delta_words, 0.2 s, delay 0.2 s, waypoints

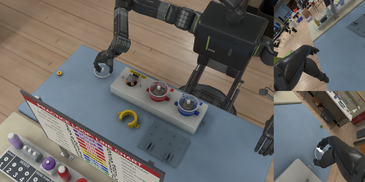R -164 1086 917, 6 100 -3, -95 7 29, 43, tips 15 19 124, 24 77 125, 6 77 125, -10 40 66, -21 40 59. L 516 1020 494, 0 100 0, 53 0 85, 96, tips 15 12 123, 21 -106 124, 4 -106 125, -13 -107 122, -28 -104 102. Base. Camera 1200, 0 81 59, 100 0 0

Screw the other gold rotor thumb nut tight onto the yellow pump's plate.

R left 109 down 29 away 27 ccw 12 tipleft 2 close 6t500502500i500494500m500495499r500500500l500500500 L right 1 tipaway 0 B500500500
